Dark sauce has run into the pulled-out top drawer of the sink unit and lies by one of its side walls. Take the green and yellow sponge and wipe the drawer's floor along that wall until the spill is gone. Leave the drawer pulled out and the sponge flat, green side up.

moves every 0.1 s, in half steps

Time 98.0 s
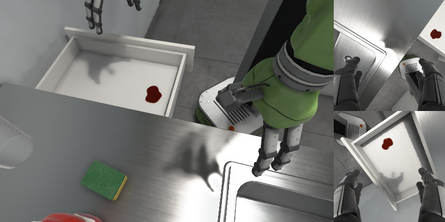C560 R460586379500600496431497427126t518426647i518574647m482574647r482426647e522546422 L534580284494600499473500596126t518574647i518426647m482426647r482574647e588548335

R501498503 L501498503
L496500502499498502500
L486504501497496505500
R503500502 L469510498495494509500
L452516495490490513500
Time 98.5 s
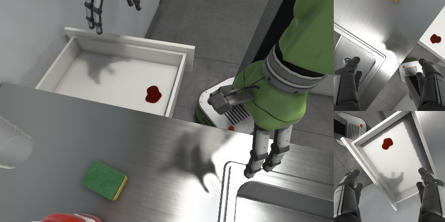C560 R461586379500600496431498427126t518426647i518574647m482574647r482426647e522546422 L529581283490599496470501595126t518574647i518426647m482426647r482574647e587550335

L434522494487484518500
L418530494484480523500
L409532493482478527500
L406534491481478528500
L404532490480478530500
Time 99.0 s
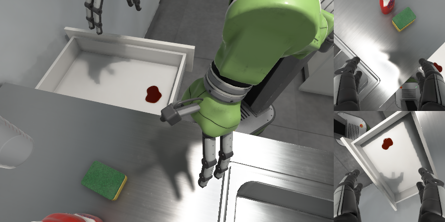C560 R460586379500600496431498427126t518426647i518574647m482574647r482426647e522546422 L506590280473594480452505588126t518574647i518426647m482426647r482574647e579564335

L403532492478478529500
L401532491478478529500
L401532491480478530500
L401534491480478530500
L403534492478478529500
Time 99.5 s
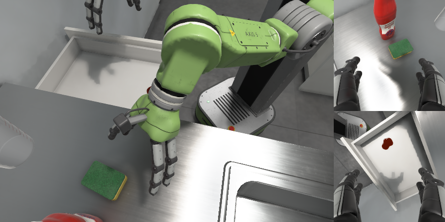C560 R460586379500600496431498427126t518426647i518574647m482574647r482426647e522546422 L482598277459582460436505576126t518574647i518426647m482426647r482574647e571572339

L407532492479480527500
L416528493482482527500
L433522496484484523500
L450516498487488518500
L468510500493494512500
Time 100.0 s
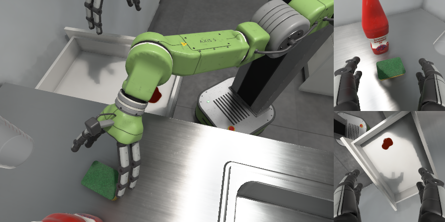C560 R460586379500600496431498427126t518426647i518574647m482574647r482426647e523546422 L461605274452566442423501564126t518574647i518426647m482426647r482574647e562573342

L484504500496496507500
L496500500
hold
hold
hold
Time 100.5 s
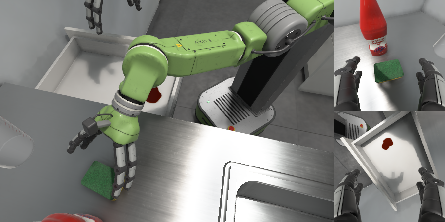C560 R460586379500600496431498427126t518426647i518574647m482574647r482426647e522546422 L459605274452565441423500563126t518574647i518426647m482426647r482574647e560573342

Le499508497
L503498502
hold
L504496500
hold
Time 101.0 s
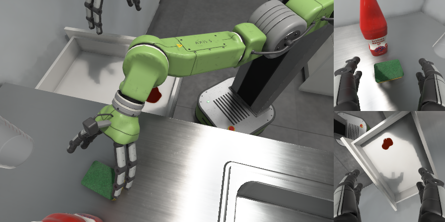C560 R460586379500600496431498427126t518426647i518574647m482574647r482426647e522546422 L459605274452565441423500563126t518574647i518426647m482426647r482574647e560573342

hold
L502500501
L499508497
L497520494
L493534489499500502500
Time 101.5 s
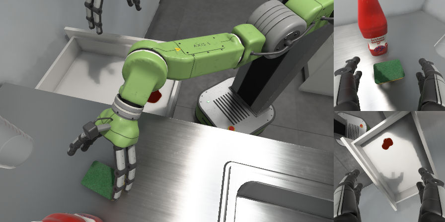C560 R460586379500600496431498427126t518426647i518574647m482574647r482426647e522546422 L459607273452565441423500563126t518574647i518426647m482426647r482574647e560573342

L490544485
L491546483
L493542484
L494532490
L497518494
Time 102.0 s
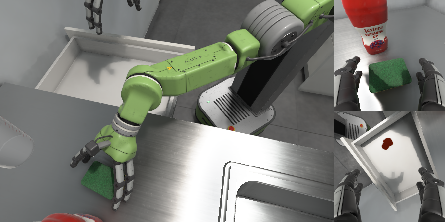C560 R460586379500600496431498427126t518426647i518574647m482574647r482426647e523546422 L455619269452564440422500563126t518574647i518426647m482426647r482574647e557571339

L501506498
hold
hold
hold
Lt500498500i500502500m500503500r500497500
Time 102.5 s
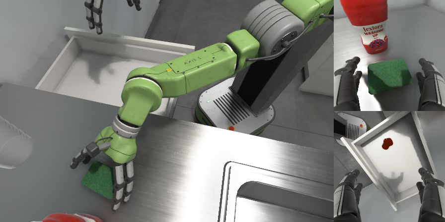C560 R460586379500600496431498427126t518426647i518574647m482574647r482426647e523546422 L455620269451564441423500563126t518574647i518426647m482426647r482574647e556571339

Lm500507501r500493501
Lt500499500m500507501r500493501
Lm500509501r500491501
Lm500509501r500491501
Lm500509501r500491501
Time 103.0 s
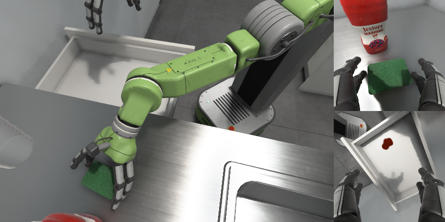C560 R460586379500600496431498427126t518426647i518574647m482574647r482426647e523546422 L455620269451564441423500563126t518572647i518428647m482438648r482562648e556571339

Lm500508500r500492500
Lm500507500r500493500
Lm500507499r500493499
Lm500507499r500493499
Lm500507499r500493499
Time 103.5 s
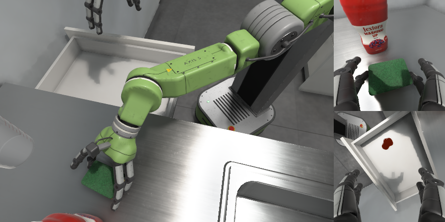C560 R460586379500600496431498427126t518426647i518574647m482574647r482426647e522546422 L455620269451564441423500563126t518572647i518428647m482446647r482554647e556571339

Lm500506499r500494499
hold
hold
hold
L504482505
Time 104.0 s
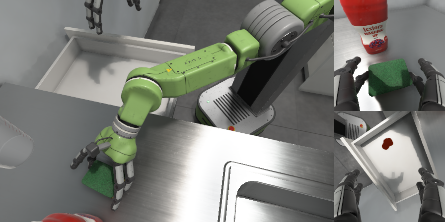C560 R460586379500600496431498427126t518426647i518574647m482574647r482426647e523546422 L455620269451564441423500563126t518572647i518428647m482449646r482551646e556571339

L505466512
L510448527500502500500
L514442539500506500500
L519454551500518500500
L522476562500532500500
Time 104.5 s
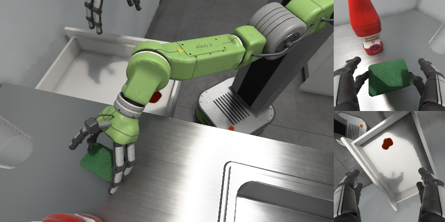C560 R460586379500600496431498427126t518426647i518574647m482574647r482426647e522546422 L458608278446564445429500570126t518573647i518428647m482449646r482551646e561575343

L524492570501538498500
L524496574501540498500
L523496579500540500500
L525498580500540500500
L524498581501542498500
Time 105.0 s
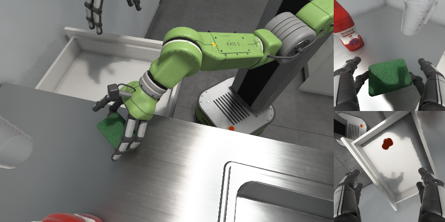C560 R460586379500600496431498427126t518426647i518574647m482574647r482426647e522546422 L463607296432564465454500589126t518573647i518428647m482449646r482551646e575585349

L523500579501542498500
L523500579501540498500
L523500579501540498500e528520512
L522498580502542501500e523516509
L521498579503542499500e520512509
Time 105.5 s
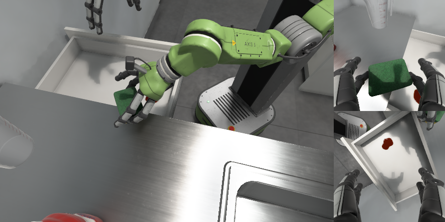C560 R460586379500600496431498427126t518426647i518574647m482574647r482426647e522546422 L469607320424565494492501600126t518573647i518428647m482449646r482551646e584591353

L520500577501540498500e515506506
L521506575501542498500e511506504
L519514567501542498500e508506502
L516526560501540498500e503504499
L513554556498532487500e495504504
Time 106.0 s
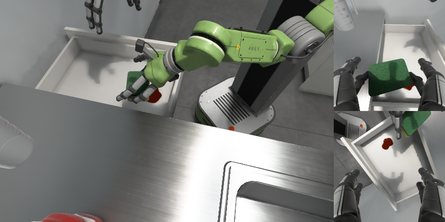C560 R460586379500600496431498427126t518426647i518574647m482574647r482426647e522546422 L473611338428566520527501596126t518573647i518428647m482449646r482551646e587592354

L511580553494522478500e488502509
L507594543492516474500e483504509
L503594530493512477500
L505586519493510480500
L504566514495508485500
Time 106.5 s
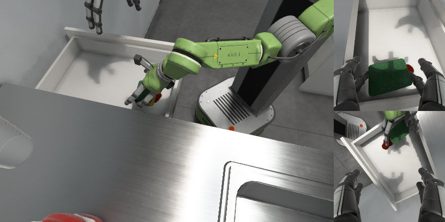C560 R460586379500600496431498427126t518426647i518574647m482574647r482426647e522546422 L475634347445580523539500592126t518573647i518428647m482449646r482551646e583593356

L504544509496506491500
L503526506497502494500
L502510504
L501502503500500500500
hold
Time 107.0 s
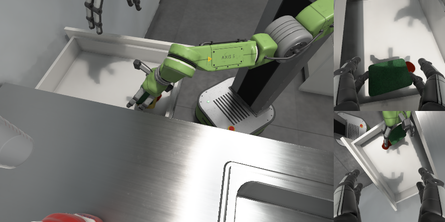C560 R460586379500600496431498427126t518426647i518574647m482574647r482426647e522546422 L475640348449583523541500591126t518573647i518428647m482449646r482551646e581594356

hold
L502514501
L502532504
L503550506
L500558507
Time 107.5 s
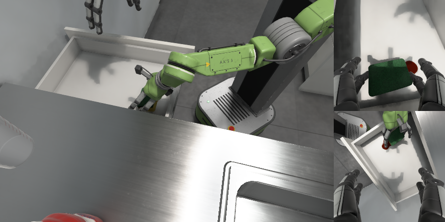C560 R460586379500600496431498427126t518426647i518574647m482574647r482426647e522546422 L475648349449583523541500591126t518573647i518428647m482449646r482551646e581595357

L501558505
L503548506
L509530524
L514514543
L519504562
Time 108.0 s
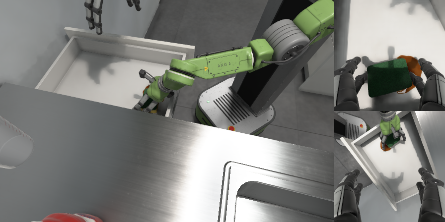C560 R460586379500600496431498427126t518426647i518574647m482574647r482426647e522546422 L477657355449583523541500591126t518573647i518428647m482448646r482551646e583598359

L521500570
L521500575
R502498501 L520500572
L523502571
L526500566501500498500
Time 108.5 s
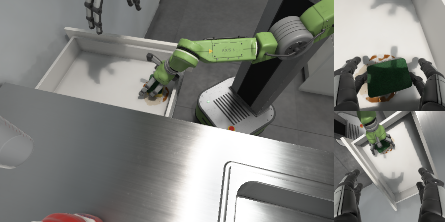C560 R460586379500600496431498427126t518426647i518574647m482574647r482426647e522546422 L481657372449583522541501591126t518573647i518428647m482448646r482551646e590601366

L527502546495500488500
L526502522491500476500
L527502505486500469500
L529502494485500466500
L526502487487500467500
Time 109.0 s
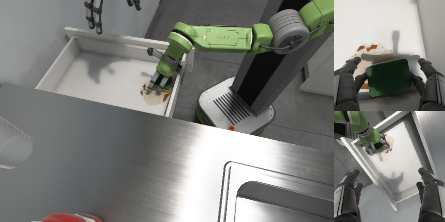C560 R460586380500600496431498427126t518426647i518574647m482574647r482426647e522546422 L489658377469594513541500591126t518573647i518428647m482448646r482551646e587597369

L518500478488500472500
L506500457492500482500
L495500437
L487500427
L482498427
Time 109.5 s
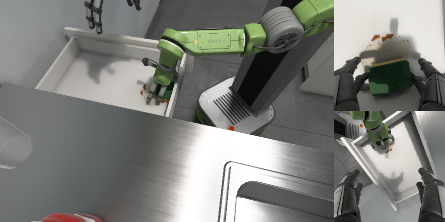C560 R460586380500600496431497427126t518426647i518574647m482574647r482426647e522546422 L489659363480597509541500591126t518573647i518428647m482449646r482551646e579593365

L481498426
L481498429499500502500
L478498438501500505500
L473496454505500512500
L468496479507500523500
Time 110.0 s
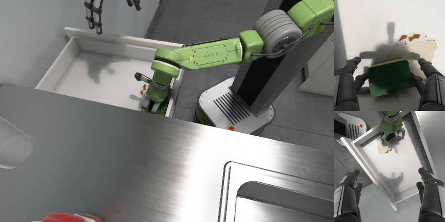C560 R460586379500600496431497427126t518426647i518574647m482574647r482426647e522546422 L482658348475596512541499591126t518573647i518428647m482449646r482551646e573590358

L463496499511500532500
L458496508515500537500
L456496511515500537500
L455496513515500537500
L459498515515500537500
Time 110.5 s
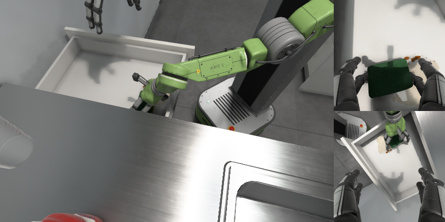C560 R460586379500600496431498427126t518426647i518574647m482574647r482426647e522546422 L470657350447581524541500591126t518573647i518428647m482449646r482551646e577595357

L471498525514498531500
L487498539510498522500
L503498558505500512500
L515500569
L521500575
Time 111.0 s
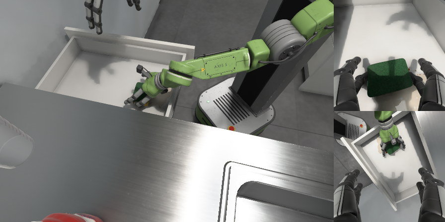C560 R460586379500600496431498427126t518426647i518574647m482574647r482426647e522546422 L468657363436572528541501591126t518573647i518428647m482448646r482551646e582599360

L521500575
L522500573
L520496569
L515474550
L506448525
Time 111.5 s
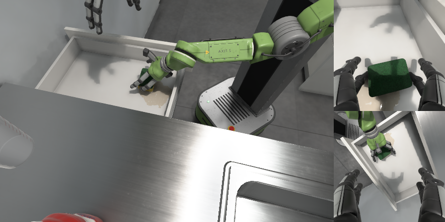C560 R460586379500600496431498427126t518426647i518574647m482574647r482426647e522546422 L472655379437572528540501591126t518573647i518428647m482448646r482551646e589601367

L496422491
L486410464
L479408446
L475414439
L480428444
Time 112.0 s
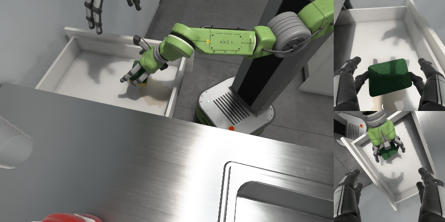C560 R460586379500600496431498427126t518426647i518574647m482574647r482426647e522546422 L468632368436572528541500591126t518573647i518428647m482448646r482551646e585596364

L483440453
L490460469
L494474483
L498488492
hold
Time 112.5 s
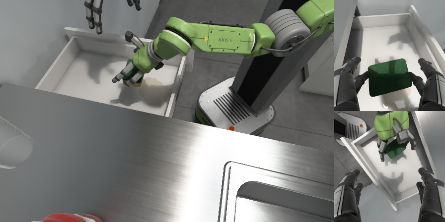C560 R460586379500600496431498427126t518426647i518574647m482574647r482426647e522546422 L465624362436572528541500591126t518573647i518428647m482448646r482551646e580591360

hold
hold
L501486491502498501500
L500472479502494504500
L497452466503490506500
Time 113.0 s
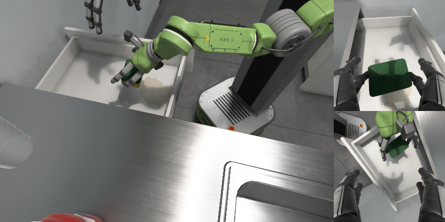C560 R460586379500600496431498427126t518426647i518574647m482574647r482426647e522546422 L465622360435571528539500592126t518573647i518428647m482448646r482551646e580591360

L495442453502488508500
L493436433502484508500
L493444422502480508500
L494460420501470505500
L493476424500464504500
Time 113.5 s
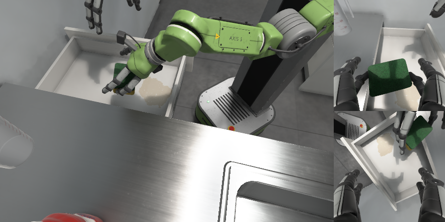C560 R460586379500600496431498427126t518426647i518574647m482574647r482426647e522546422 L463608343427566517523500597126t518573647i518428647m482448646r482551646e579588355

L495488425499460502500
L495494421499458502500
L496498416499458502500
L495500414499460502500
L493500413499460502500
